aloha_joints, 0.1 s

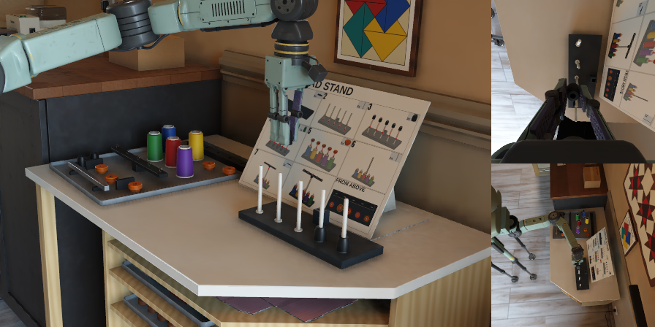R joints -3 102 83 78 79 99 18, 693 -350 213, -1 1 -100, 100 -7 -1, 22. Torso joints 603. Base. Camera -231 -1182 538, 67 68 -30, 72 -69 2
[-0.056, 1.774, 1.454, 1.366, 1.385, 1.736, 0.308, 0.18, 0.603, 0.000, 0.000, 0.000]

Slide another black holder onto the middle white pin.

[0.016, 1.758, 1.482, 1.283, 1.416, 1.712, 0.354, 0.01, 0.603, 0.000, 0.000, 0.000]
